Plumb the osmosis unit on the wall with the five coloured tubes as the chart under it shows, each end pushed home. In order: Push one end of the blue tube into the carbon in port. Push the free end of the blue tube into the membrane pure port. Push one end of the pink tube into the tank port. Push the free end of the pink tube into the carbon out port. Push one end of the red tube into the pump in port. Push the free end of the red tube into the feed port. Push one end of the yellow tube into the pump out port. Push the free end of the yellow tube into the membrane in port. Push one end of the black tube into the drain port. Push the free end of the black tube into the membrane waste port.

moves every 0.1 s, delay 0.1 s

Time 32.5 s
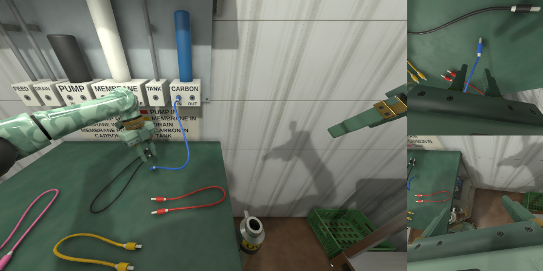C533 R578538311481584551594500534110e635537250 L448594349525596485557498582034e402541293 E500533

L490521498495490494500
L495510498497495497500
hold
hold
hold
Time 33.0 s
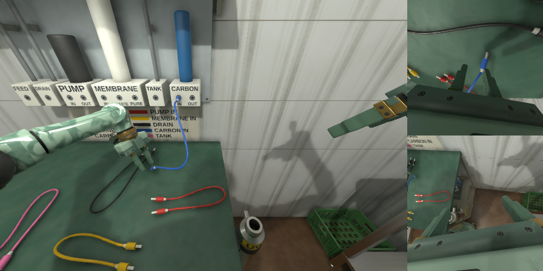C533 R578538311482584551594500534110e635537250 L444602349536592482545500589034e399548291 E500533

hold
hold
L500500499
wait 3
L500497503502501502500
L500495507503503504500
L500493510503504505500
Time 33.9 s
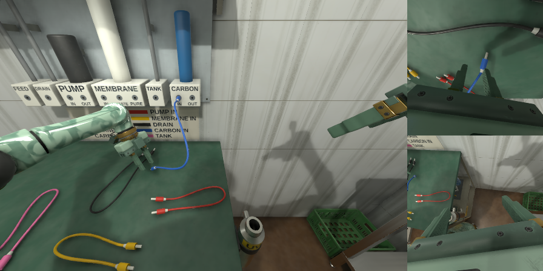C533 R578538311482584551594500534110e635537250 L444602349534592483546500589034e399548291 E500533

L500493511503504505500
L500493509503503505500
L500495506502502504500
hold
hold
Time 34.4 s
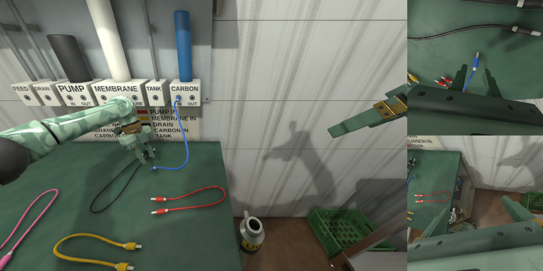C533 R578538311482584551594500534110e635537250 L444599354525596485551500586034e405545295 E500533

L500499500
hold
L501501499
L504508497501500501500
L506515496502500502500
L508520495
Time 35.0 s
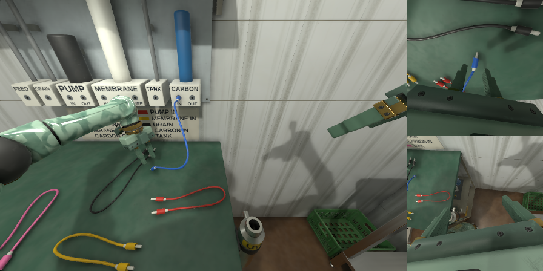C533 R578538311482584551594500534110e635537250 L445600354524596486552500586034e405546295 E500533

L509521494501500501500
L507517495
L504513496
L502506498
hold
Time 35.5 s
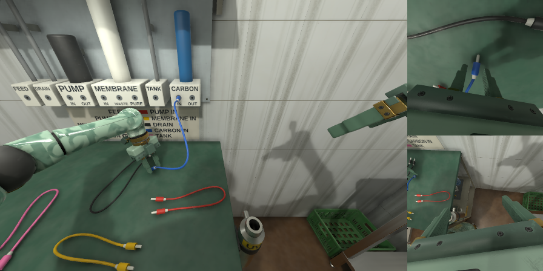C533 R578538311482584551594500534110e635537250 L449610352522597487552499586034e404550294 E500533

L500500500
L500500500500500500466
hold
L500499499
hold
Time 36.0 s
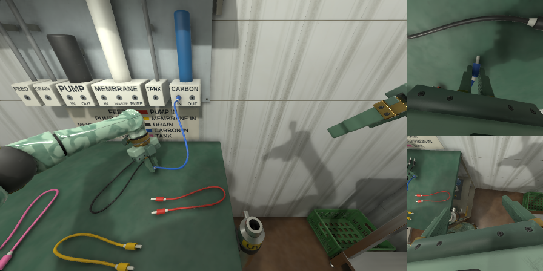C533 R578538311482584551594500534110e635537250 L449611352522597487552499586013e404551294 E500533

hold
hold
L499488500
L497475501500501501500
L492465501502505503500
L486459501504510506500
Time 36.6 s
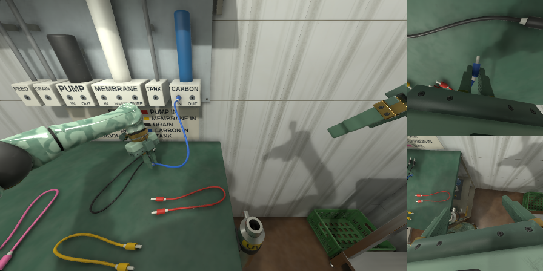C533 R578538311482584551594500534110e635537250 L448603352521597488553500585013e404548294 E500533

L483457501507516508500
L484458500510521509500
L488457499512522509500
L492455498514522507500
L494455498514521506500
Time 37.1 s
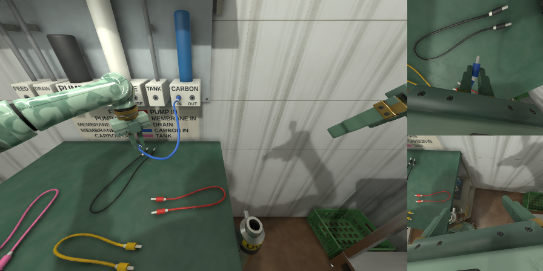C533 R578538311481584551594500534110e635537250 L440579352504600502579496561013e400535291 E500533

L495455498513521506500
L496455498513522506500
L497455498514522506500
L496454500514521506500
L497458505513520506500
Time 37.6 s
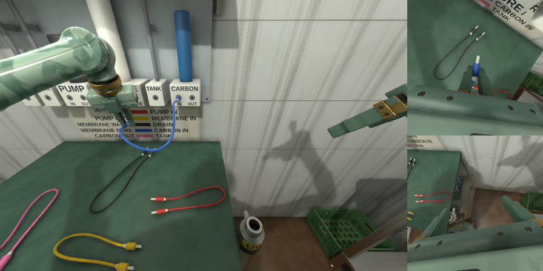C533 R578538311481584551594500534110e635537250 L438554351498596529598495522013e394527285 E500533

L498471518510516505500
L499485529507511503500
L500496529504505501500
L500502521502501501500
L500502510
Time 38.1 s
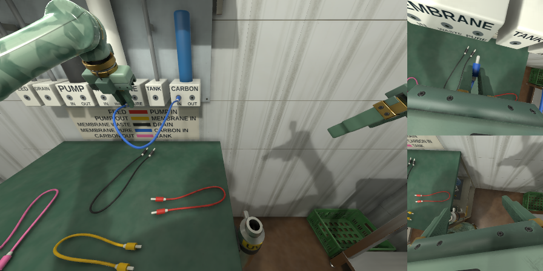C533 R578538311482584551594500534110e635537250 L437544362500591542600500500013e397526287 E500533

L500501503
hold
hold
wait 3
L500499500
L499498502
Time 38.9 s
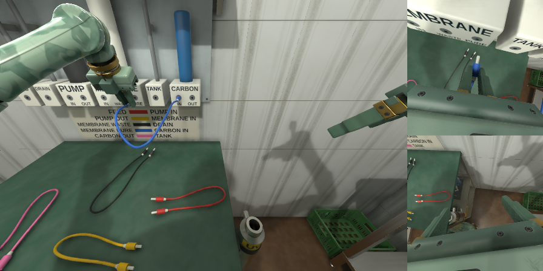C533 R578538311482584551594500534110e635537250 L437544364499591542600501500013e399526288 E500533

L498497503
L497497504501501500500
L497497504
L497497504501500500500
L498496504
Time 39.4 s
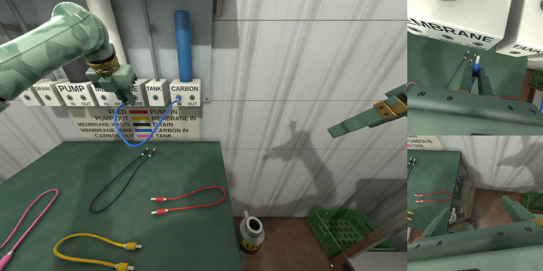C533 R578538311482584551594500534110e635537250 L435543367500590543600501499013e400526289 E500533

L498497504501500500500
L498499504
L499501504
L500501504
L500502504
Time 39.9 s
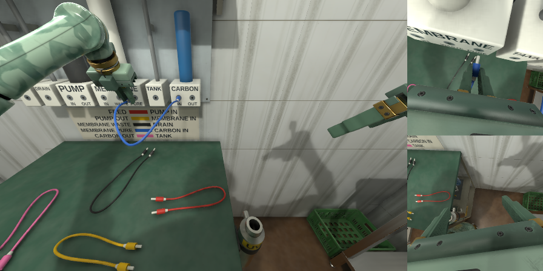C533 R578538311482584551594500534110e635537250 L435543369500590544600500499013e401526290 E500533

L499502504
L499502504
L499502504
L500502504
L500502505
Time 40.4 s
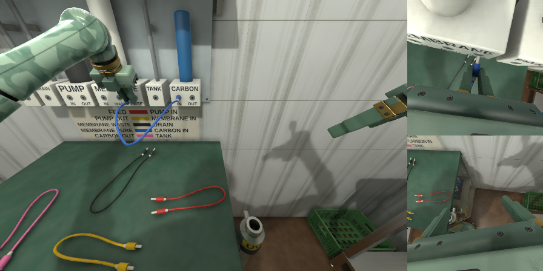C533 R578538311482584551594500534110e635537250 L434544372500590544600501499013e403527291 E500533

L499501505
L500500499
L500500497
hold
hold
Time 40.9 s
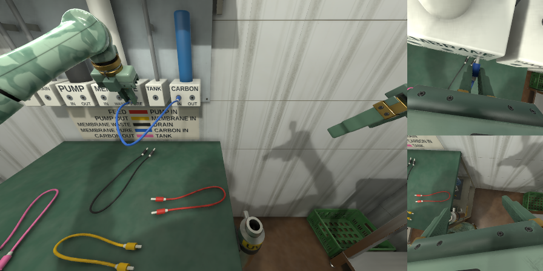C533 R578538311482584551594500534110e635537250 L434544372500590544600501499013e403527291 E500533

hold
hold
L499499500
L499499502
L500500504
L500500506
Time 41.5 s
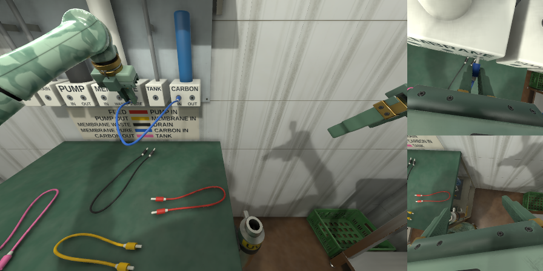C533 R578538311482584551594500534110e635537250 L434544373500590544600500499013e404527292 E500533

L500501506
L500501507501500500500
L500501507
L499501508501500500500
L499502510502500500500
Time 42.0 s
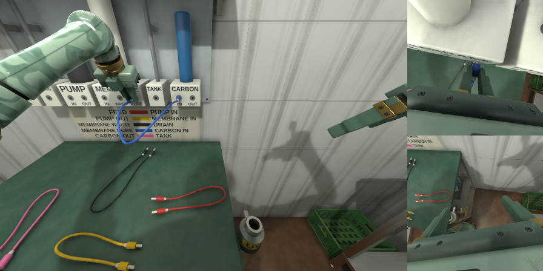C533 R578538311482584551594500534110e635537251 L434544376500590544600500499013e406527294 E500533

L499502511
L500502510502500500500
L499502512
L499502515
L499503517
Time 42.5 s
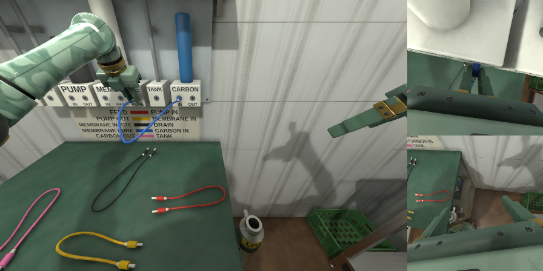C533 R578538311482584551594500534110e635537252 L434544378500590544600500499014e408528295 E500533

L500503505500500500500
L500503504501500500500
hold
hold
hold
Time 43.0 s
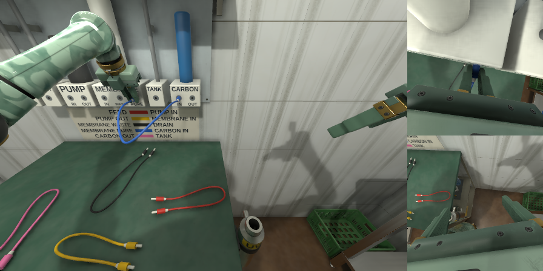C533 R578538311482584551594500534110e635537251 L434544377500590544600500499013e408527295 E500533

hold
L500502501502500500500
L500502498
L500502497
L501501497
hold
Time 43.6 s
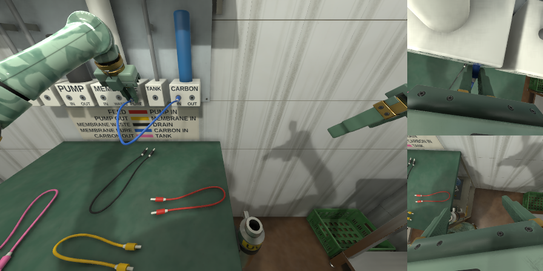C533 R578538311482584551594500534110e635537250 L434544376500589546600501500013e406528293 E500533

hold
L500499499500500500500
hold
hold
hold
L500499499
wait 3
L499500497
L499501496499501500500
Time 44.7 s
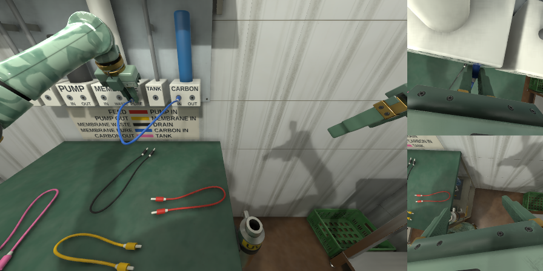C533 R578538311482584551594500534110e635537250 L434544377500589546600501500013e406528293 E500533

hold
L500500496499500500506
hold
L500500497500500500510
hold
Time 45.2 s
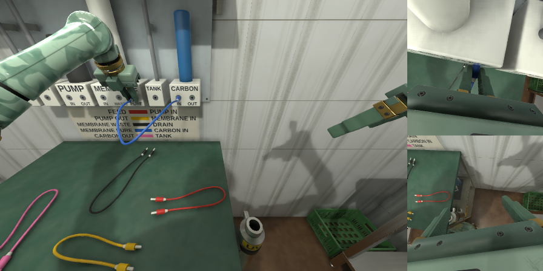C533 R578538311482584551594500534110e635537250 L434544376500589546600501499024e406528292 E500533

hold
hold
hold
hold
L499498499
